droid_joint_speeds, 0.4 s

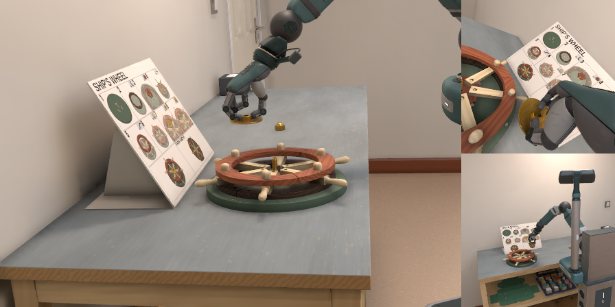R joints -24 32 98 13 0, 621 267 121, 0 0 -100, 91 41 0, 11, tips 17 28 107, 18 63 108, 6 45 63. Torso joints 597. Base. Camera 341 1669 417, 22 -94 -25, -98 -21 -7

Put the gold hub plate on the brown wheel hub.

[-0.37, 0.00, 0.01, -0.01, 0.00, 1.00, 0.000, 0.000, 0.000, 0.000, 0.000, 0.000, 0.000, 0.000, 0.000, 0.000, 0.000, 0.000, 0.000]
